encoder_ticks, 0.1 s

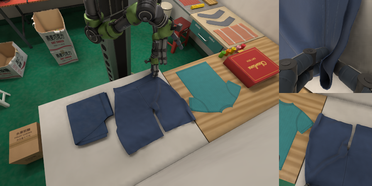R joints -17 -11 143 29 -88 103, 443 -77 421, 59 0 -81, 3 -100 2, 126, tips 0 -76 146, 12 74 147, -12 74 147. L joints -36 -21 86 10 -64 4, 307 33 26, 52 -41 -75, -72 26 -64, 0, tips 0 6 146, 12 -4 147, -12 -6 148. Torso joints 816. Base. Camera 650 -545 865, -32 38 -87, 71 70 5
1853,1921,3677,2380,1041,3219,126,0,-76,146,12,74,147,-12,74,147,1640,1811,3032,2161,1320,2095,0,0,6,146,12,-4,147,-12,-6,148,816,0,0,2048

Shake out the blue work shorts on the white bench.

1854,1920,3677,2381,1041,3218,126,0,-75,146,12,74,147,-12,74,147,1636,1813,3030,2161,1319,2099,0,0,-25,125,12,21,132,-12,21,132,816,-1,0,2049
